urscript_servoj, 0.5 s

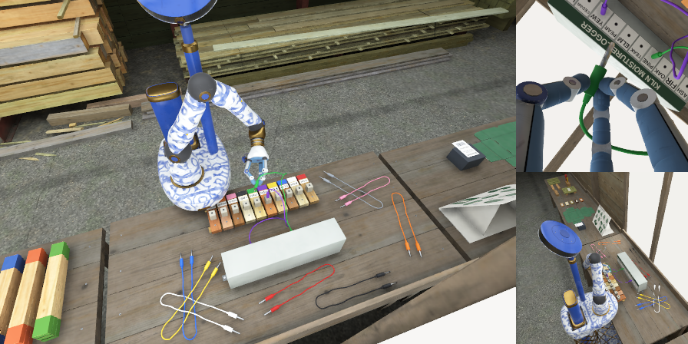R joints -66 23 26 128 -68 82 49, 281 290 225, 86 -24 -46, 16 97 -21, 6, tips 0 -23 146, 7 1 148, -3 1 145. Torso joints 576. Base. Camera 919 102 1092, -61 18 -77, 31 95 -3
servoj([-1.1537, 0.3929, 0.4516, 2.2415, -1.1908, 1.4307, 0.8518])
rq_move(245)
set_thumb([0.000, -0.023, 0.146])
set_index([0.007, 0.001, 0.148])
set_middle([-0.003, 0.001, 0.145])
set_torso([0.576])
set_base([0.000, 0.000, 0.0000])

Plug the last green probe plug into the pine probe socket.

servoj([-1.1989, 0.5724, 0.4131, 2.2306, -1.2238, 1.3497, 1.2480])
rq_move(222)
set_thumb([0.000, -0.005, 0.138])
set_index([-0.021, -0.012, 0.127])
set_middle([0.019, -0.011, 0.127])
